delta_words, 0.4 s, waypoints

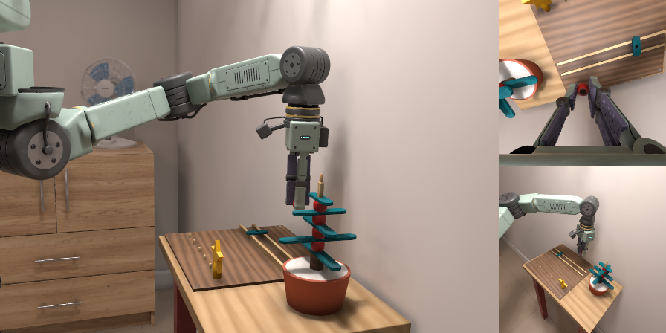R 99 226 914, 0 100 0, -3 0 100, 19. Base. Camera 353, 0 18 98, 100 -3 0

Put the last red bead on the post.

R right 17 up 108 near 111 ccw 3 close 8
